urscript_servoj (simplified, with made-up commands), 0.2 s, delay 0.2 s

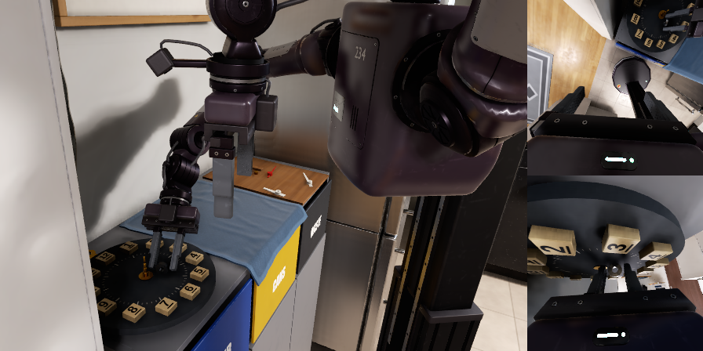R joints 67 56 -104 102 -21 10 -129, 452 -79 52, 15 72 -67, -98 21 0, 32. L joints 148 46 -116 136 -74 39 160, 328 159 342, 0 0 -100, -28 -96 0, 110. Torso joints 871. Base. Camera 365 605 553, -14 -90 -40, -99 14 5
right: servoj([1.1645, 0.9784, -1.8201, 1.7882, -0.3705, 0.1799, -2.2480])
right: rq_move(181)
left: servoj([2.5853, 0.7986, -2.0235, 2.3735, -1.2967, 0.6886, 2.7954])
left: rq_move(0)
set_torso([0.871])
set_base([0.000, 0.000, 0.0000])

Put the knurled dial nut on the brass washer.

right: servoj([1.1647, 0.9802, -1.8202, 1.7881, -0.3710, 0.1819, -2.2489])
right: rq_move(221)
set_base([0.000, 0.000, 0.0003])
